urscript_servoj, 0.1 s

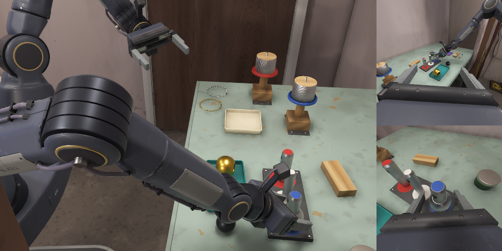R joints 10 60 7 83 138 12 1, 700 -135 847, 72 35 -60, 44 -90 0, 74. L joints 36 18 -2 120 69 72 26, 425 225 1050, 51 -84 -18, -86 -49 -12, 110. Torso joints 522. Camera 461 -665 1464, 2 81 -58, 100 -3 -1
servoj([0.1658, 1.0511, 0.1171, 1.4555, 2.4164, 0.2011, 0.0174]) # right
rq_move(84) # right
servoj([0.6295, 0.3155, -0.0323, 2.0911, 1.2126, 1.2611, 0.4505]) # left
rq_move(0) # left
set_torso([0.522])

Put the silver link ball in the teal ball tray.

servoj([0.1641, 1.0818, 0.0982, 1.4434, 2.4195, 0.2272, 0.0149]) # right
servoj([0.6300, 0.3155, -0.0324, 2.0913, 1.2123, 1.2620, 0.4500]) # left
